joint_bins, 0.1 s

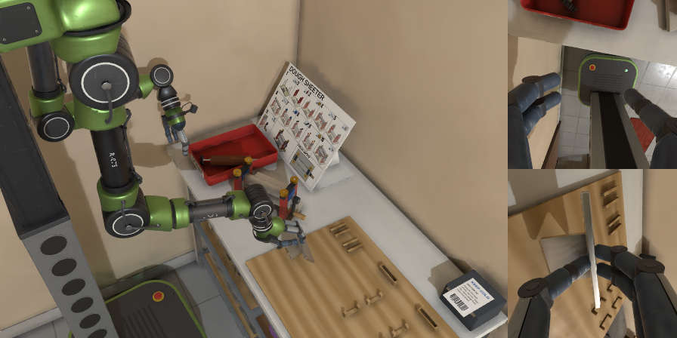R joints 13 -10 90 -1 -70 6, 490 -327 99, 72 -24 -65, 62 -21 76, 2, tips 0 -9 144, 12 9 147, -12 9 146. L joints 1 -17 116 41 -97 94, 352 156 193, 0 0 -100, 0 -100 0, 69, tips 0 44 145, 12 -43 146, -12 -42 146. Torso joints 830. Base. Camera -94 -996 1223, 39 61 -69, 84 -55 0

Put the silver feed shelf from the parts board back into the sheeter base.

122 121 129 129 145 123 0 128 128 128 128 128 128 128 128 128 128 128 128 128 128 128 140 128 128 128 128 128 128 128 128 128 128 128 128 128
